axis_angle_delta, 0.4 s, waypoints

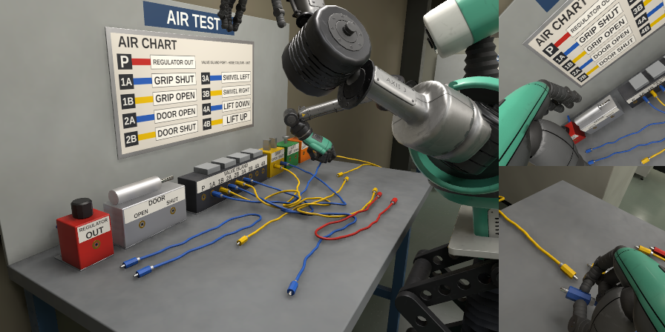R 539 -323 57, 10 -38 -92, -97 -22 -1, 1, tips 18 35 106, 19 57 108, 7 45 62, -10 43 56, -22 42 51. L 470 239 487, 0 0 -100, -100 0 0, 96, tips 15 12 123, 21 -106 124, 4 -106 125, -13 -107 122, -28 -104 102. Base. Camera 35 911 404, 54 -80 -27, -83 -56 0

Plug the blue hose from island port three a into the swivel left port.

right position: 2.0 -5.2 0.4; rotation: -0.09 0.07 0.99 26.9; gripper: 0.0; thumb: 0.2 2.4 -1.6; index: 0.5 -2.3 -1.7; middle: 0.0 -0.1 0.1; ring: 0.0 0.0 0.0; little: 0.0 0.0 0.0
